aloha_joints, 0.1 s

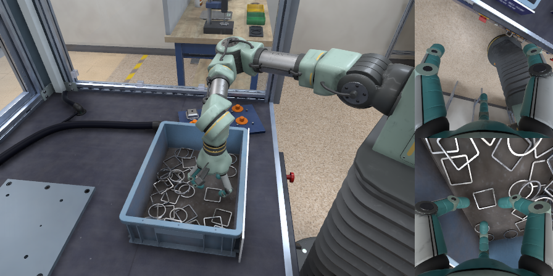R joints -10 85 -4 126 -133 99 -72, 306 -442 66, 0 0 -100, -21 -98 0, 56, tips 0 -36 138, 31 18 137, -31 18 138. L joints 120 25 -94 89 -105 123 -67, 481 108 377, 0 0 -100, 0 -100 0, 142, tips 0 82 147, 71 -41 147, -71 -41 147. Torso joints 383. Base. Camera 702 -100 703, -55 -51 -65, -68 74 0
[2.098, 0.440, -1.643, 1.555, -1.840, 2.146, -1.178, 1.00, 0.000, 0.082, 0.147, 0.071, -0.041, 0.147, -0.071, -0.041, 0.147, -0.168, 1.479, -0.065, 2.198, -2.314, 1.721, -1.249, 0.40, 0.000, -0.036, 0.138, 0.031, 0.018, 0.137, -0.031, 0.018, 0.138, 0.383, 0.000, 0.000, 0.000]

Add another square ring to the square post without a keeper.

[2.098, 0.440, -1.643, 1.554, -1.840, 2.147, -1.178, 1.00, 0.000, 0.082, 0.147, 0.071, -0.041, 0.147, -0.071, -0.041, 0.147, -0.174, 1.480, -0.059, 2.197, -2.312, 1.720, -1.251, 0.40, 0.000, -0.036, 0.138, 0.031, 0.018, 0.138, -0.031, 0.018, 0.138, 0.383, 0.000, 0.000, 0.000]
